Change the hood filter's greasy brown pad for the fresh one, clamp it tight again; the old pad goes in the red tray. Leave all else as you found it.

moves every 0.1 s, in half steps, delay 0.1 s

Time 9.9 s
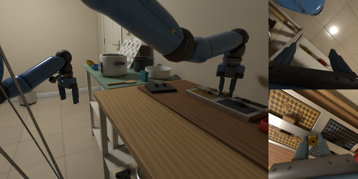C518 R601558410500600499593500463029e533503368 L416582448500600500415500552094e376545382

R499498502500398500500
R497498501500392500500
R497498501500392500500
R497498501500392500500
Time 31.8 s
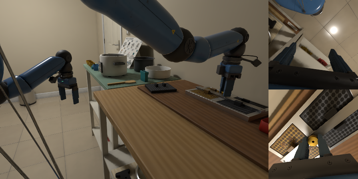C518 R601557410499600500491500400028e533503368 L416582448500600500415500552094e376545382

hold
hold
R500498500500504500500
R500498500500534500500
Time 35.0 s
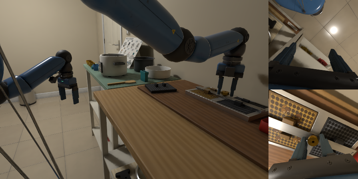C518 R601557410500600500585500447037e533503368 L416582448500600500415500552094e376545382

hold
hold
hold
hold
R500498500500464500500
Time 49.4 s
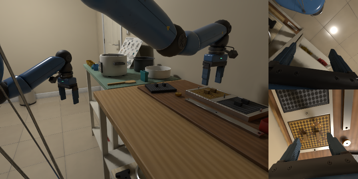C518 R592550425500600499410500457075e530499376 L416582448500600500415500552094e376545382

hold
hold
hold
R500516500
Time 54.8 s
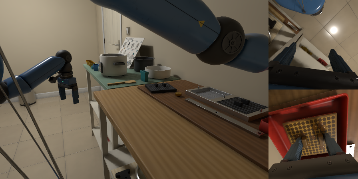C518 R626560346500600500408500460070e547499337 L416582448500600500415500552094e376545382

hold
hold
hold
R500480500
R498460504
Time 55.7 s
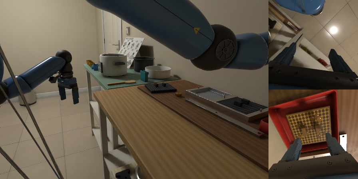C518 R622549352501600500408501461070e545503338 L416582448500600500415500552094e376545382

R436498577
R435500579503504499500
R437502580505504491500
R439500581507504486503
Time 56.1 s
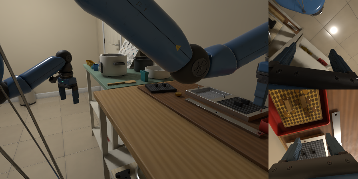C518 R608548369502600501407502464070e536513346 L416582448500600500415500552094e376545382

R439500581507504486500
R437500580508504488500
R436500582508504493500
R436500582507504495500
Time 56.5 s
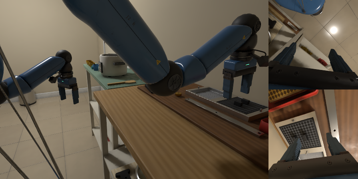C518 R594548387513599506407514467073e523523352 L416582448500600500415500552094e376545382

R437500580506504496500
R437498580507504499500
R435498579506502501500
R434500581505502503500
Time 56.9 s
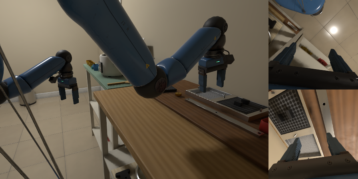C518 R580548405516598510406518471073e514527358 L416582448500600500415500552094e376545382

R434500581504504504500
R435500579504504504500
R433500578502502505500
R433498578501502507503
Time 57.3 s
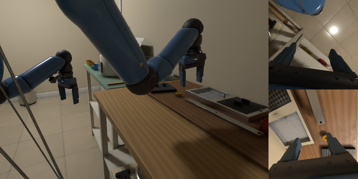C518 R565548423513598513405516474073e508528365 L416582448500600500415500552094e376545382

R433498578498504508500
R433500578498504508500
R434500577495504509500
R437500571493504510500
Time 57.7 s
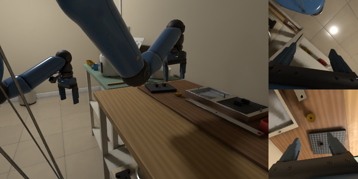C518 R550548441508599511403510477076e503524374 L416582448500600500415500552094e376545382

R446502558491502509500
R458506544489502508500
R475516528490502506500
R487524513493500505500
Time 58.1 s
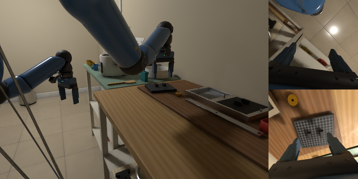C518 R539549453502600502402502478076e501517384 L416582448500600500415500552094e376545382

R494518504
hold
hold
hold
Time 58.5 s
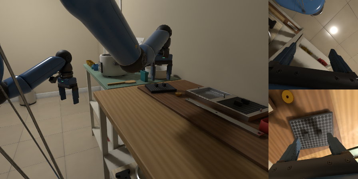C518 R538552454500600500402500478076e501515386 L416582448500600500415500552094e376545382

R500516500
R498534499
R498540499
R500536500
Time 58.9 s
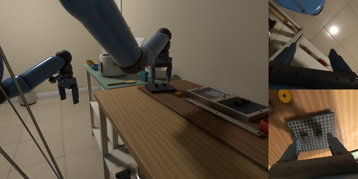C518 R538557453500600500402500478076e500516386 L416582448500600500415500552094e376546382

R501520498
R499506497
hold
R500498500500500500469
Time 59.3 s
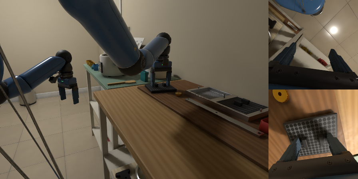C518 R538561453500600500402500478076e500518385 L416582448500600500415500552094e376545382

hold
hold
hold
hold
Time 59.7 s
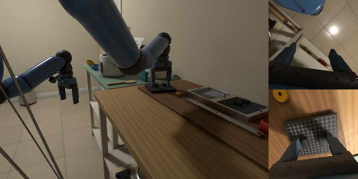C518 R538561453500600500402500478072e500518385 L416582448500600500415500552094e376545382

hold
hold
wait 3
R500480500
R503460499
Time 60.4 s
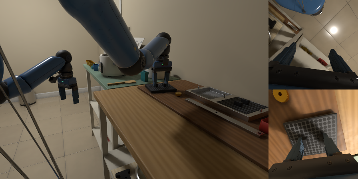C518 R538561453500600500402500478055e500518385 L416582448500600500415500552094e376545382

R514440494504498497500
R532434485507496495500
R557454473504494497500
R578482461497492501500
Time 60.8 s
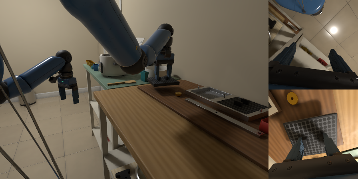C518 R542549452502600503403503477055e502516385 L416582448500600500415500552094e376545382

R590496456496490503500
R592500455496488503500
R592498455497488501500
R591498454498490499500
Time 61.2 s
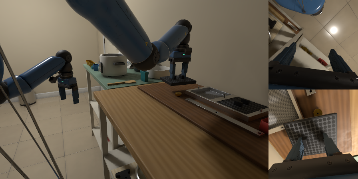C518 R560547443500600501405500469055e512512382 L416582448500600500415500552094e376546382

R589498453498490499500
R588496455500490500500
R580498462500492500500
R568500467501492498500
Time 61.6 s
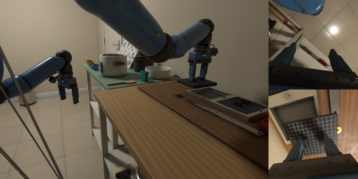C518 R581547432499600500408499462055e524504379 L416582448500600500415500552094e376545382

R548506475501494498500
R530514486
R514520494498498499500
R504524497
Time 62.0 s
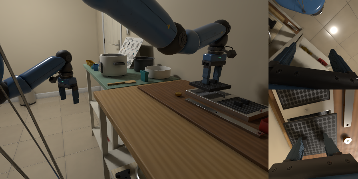C518 R592549427499600500409500458055e530498377 L416582448500600500415500552094e376545382

R500516500
hold
hold
hold
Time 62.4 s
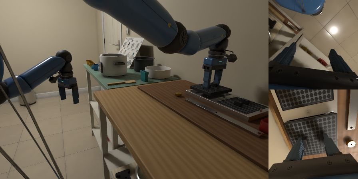C518 R593553427500600500410500457055e531498377 L416582448500600500415500552094e376545382

R498508499502500501500
R501518498
R501522498
R500522500
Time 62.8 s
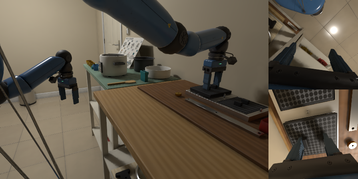C518 R593556426499600500410499457055e531498377 L416582448500600500415500552094e376546382

R500522500501500498500
R498518499
R498510499
hold
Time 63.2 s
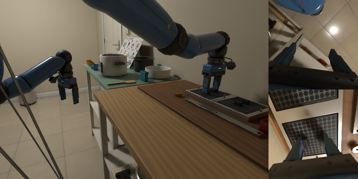C518 R593560426500600500410500457055e530499376 L416582448500600500415500552094e376545382

hold
R500504500500500500513
hold
hold
hold
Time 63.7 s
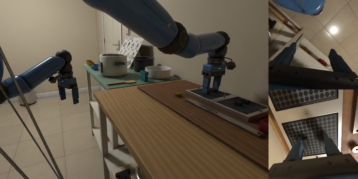C518 R593560426500600500410500457056e531498377 L416582448500600500415500552094e376545382

hold
hold
hold
hold
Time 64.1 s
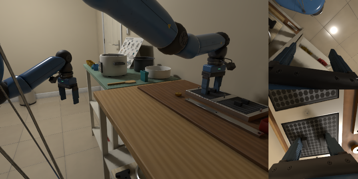C518 R593561426500600500410500457068e530498377 L416582448500600500415500552094e376546382

hold
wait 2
R500480500
R498458495500500500497
R493446478
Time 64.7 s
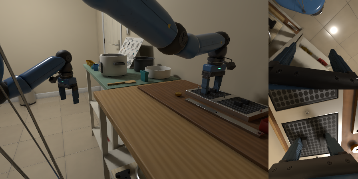C518 R593559426500600500410500457068e530499376 L416582448500600500415500552094e376546382

R487446460
R480464434
R474488415501500498500
R475500413507500490488
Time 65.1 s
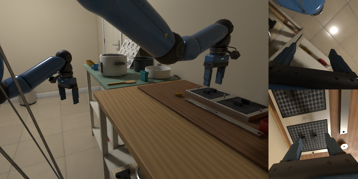C518 R590548418500600501410501457065e527508371 L416582448500600500415500552094e376545382

R480502416513502479482
R477500412513500475500
R475500409509500478496
R475504413505500485500
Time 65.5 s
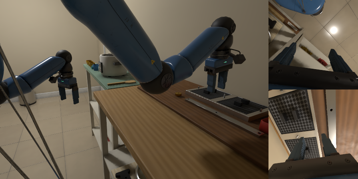C518 R585548399514599509411516458047e516526356 L416582448500600500415500552094e376546382

R478514424503500490500
R485526445498500499500
R490534470494500508500
R495528488494502508500
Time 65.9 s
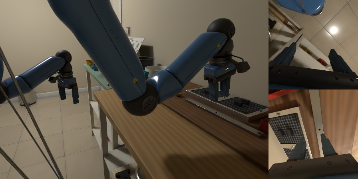C518 R580551382521597512412524458043e506535346 L416582448500600500415500552094e376546382

hold
R500502500
hold
hold
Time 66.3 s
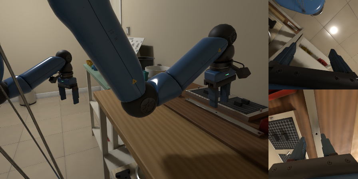C518 R580555381518598509411520459043e506536345 L416582448500600500415500552094e376545382

R498512499497500505500
R498532499495498511500
R498542499493498514500
R497544496492500516500
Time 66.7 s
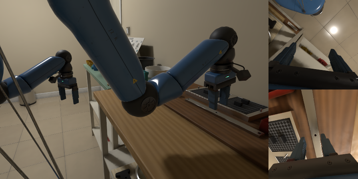C518 R579558381514599507411515458043e507535346 L416582448500600500415500552094e376545382

R497532496494500512500
hold
hold
R500500500500500500473
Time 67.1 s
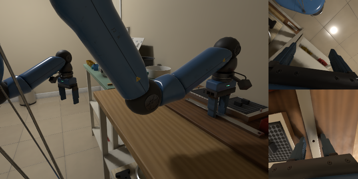C518 R579565380505600502410506457043e508534346 L416582448500600500415500552094e376545382

R499500502
hold
hold
hold
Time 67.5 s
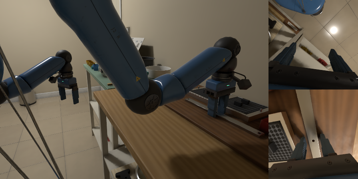C518 R579565381505600502410506457034e508534346 L416582448500600500415500552094e376545382

hold
hold
hold
R503482499504500493500
R504460502507500486500
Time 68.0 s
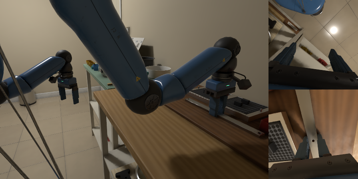C518 R579565381506600503410506457026e508534346 L416582448500600500415500552094e376545382

R509438509510500480500
R517426520511500479500
R531440540506500492500
R543468560499500506500
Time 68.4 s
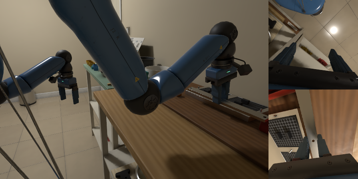C518 R582551384519598510412522458026e508534346 L416582448500600500415500552094e376546382

R551490568491500518500
R549498567487500525500
R544498563489500521500
R543496560494500512500
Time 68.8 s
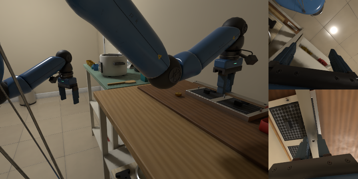C518 R593549399504600503410505457026e523520358 L416582448500600500415500552094e376546382

R536498552497500505500
R526504538
R516514522500500500500
R509524509
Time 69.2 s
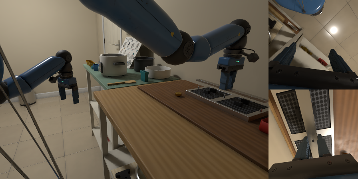C518 R600550409500600500410500457026e533505367 L416582448500600500415500552094e376545382

R503520504
hold
hold
R500506500
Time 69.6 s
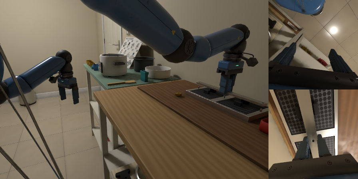C518 R601554410500600500410500457026e533503368 L416582448500600500415500552094e376545382

R500514500
R500518500
R501520498
R501518498
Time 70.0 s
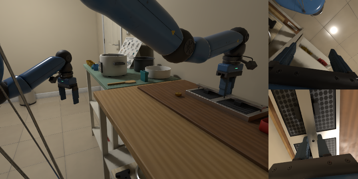C518 R601557410500600500410500457026e533503368 L416582448500600500415500552094e376545382

R498516499
hold
hold
R500502500500500500512
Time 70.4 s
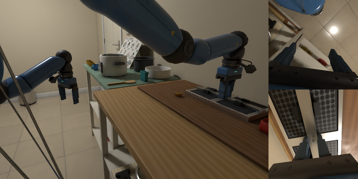C518 R601560410500600500410500457026e533504367 L416582448500600500415500552094e376545382

hold
hold
hold
hold
hold
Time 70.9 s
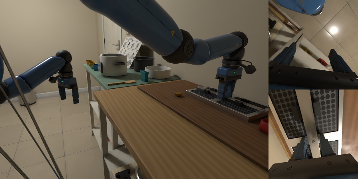C518 R601561410500600500410500457038e533504367 L416582448500600500415500552094e376546382

hold
hold
hold
R500478500
R497458501500498500500
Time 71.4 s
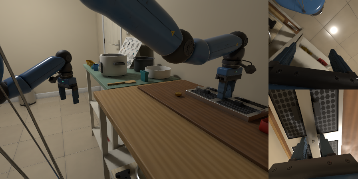C518 R601560410500600500410500457038e533504367 L416582448500600500415500552094e376545382

R484448505500490500500
R464452513500478500503
R441470524500464500500
R421490532500452500506
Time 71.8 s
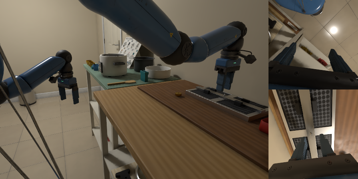C518 R597550411500600500414500449038e531506368 L416582448500600500415500552094e376545382

R409498537503442495500
R406500540508438488504
R403500541510438485500
R406500540508440484500
